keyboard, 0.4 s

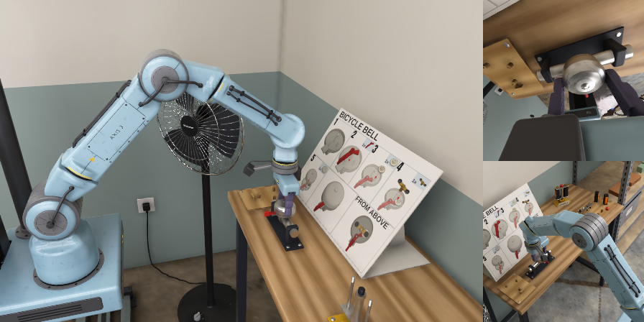R 113 555 867, -1 100 0, 18 0 -98, 56. Camera 642, 0 45 89, 100 -1 0

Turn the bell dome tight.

> d21 s6 e46 x10
